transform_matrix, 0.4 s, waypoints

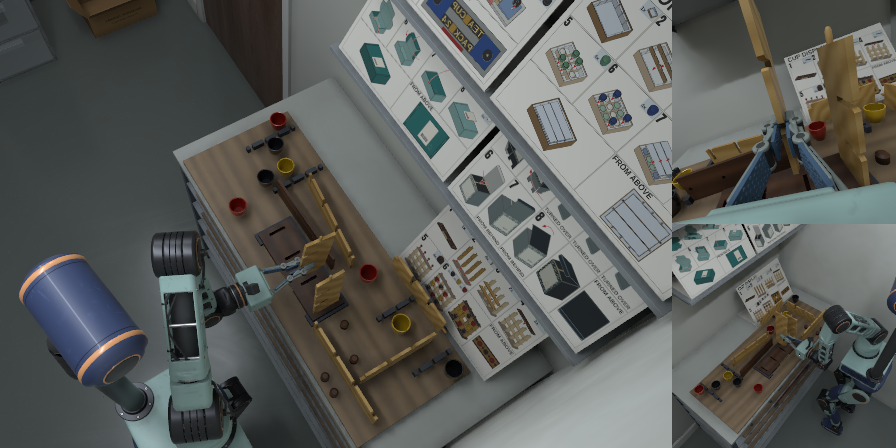R 444 213 178, 100 -8 -5, -8 -99 -7, 7. Base. Camera 78 -288 1744, 29 32 -90, 83 -55 7
matrix: 0.040 -0.080 0.996 0.444 -0.070 -0.995 -0.077 0.213 0.997 -0.067 -0.046 0.178; gripper: 0.007
base: 0.000 0.000 0.000

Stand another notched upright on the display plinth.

matrix: -0.018 -0.012 1.000 0.442 0.000 -1.000 -0.012 0.217 1.000 0.000 0.018 0.137; gripper: 0.000
base: -0.001 0.000 0.000
